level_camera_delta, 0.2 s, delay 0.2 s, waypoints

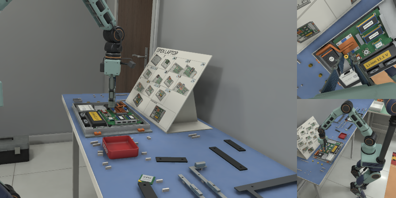R -137 285 1090, 1 100 1, 5 1 -100, 21. Base. Camera 329, 2 23 97, 100 -7 0

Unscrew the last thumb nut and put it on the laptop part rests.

R499499500500611501500 B500500500
